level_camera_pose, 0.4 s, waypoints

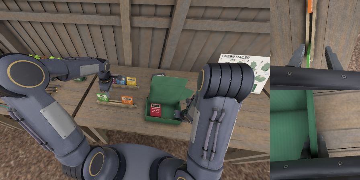R 315 677 336, 7 88 47, 99 0 -14, 9. L -170 536 425, 1 100 0, -16 0 -99, 44. Base. Head 8 50. Camera 701, 0 77 64, 100 0 0
R579669334507588547599500486009 L457634356501600500484500401044 B500500500 E500500

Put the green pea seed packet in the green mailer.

R579671334507587550599500486000 L439634363500600500483500401044
